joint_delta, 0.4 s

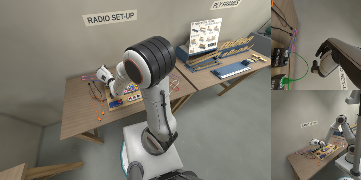R joints -27 16 136 26 -67 -42, 656 237 157, 89 -21 -41, 37 85 38, 8, tips 24 45 155, 25 88 156, 9 62 105, -14 57 94, -30 55 85. Torso joints 508. Base. Camera 12 139 714, 57 -15 -81, -25 -97 0

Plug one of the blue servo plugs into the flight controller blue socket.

R416548413764519376501t500500500i500500500m500500500r500500500l500500500
